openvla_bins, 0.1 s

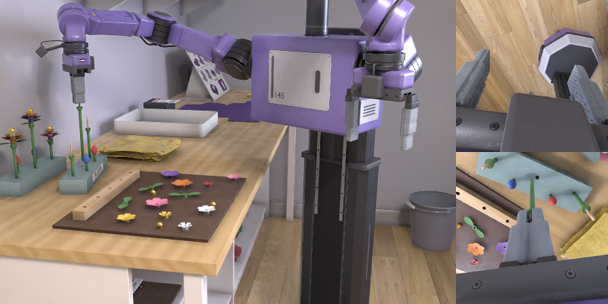R -409 -146 1520, 0 97 25, -54 -21 81, 4. L 269 -25 991, 0 97 26, -74 -17 65, 94. Base. Camera 484, 0 -97 -26

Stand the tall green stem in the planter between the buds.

127 131 131 128 128 128 0 128 128 128 128 128 128 255 128 128 128
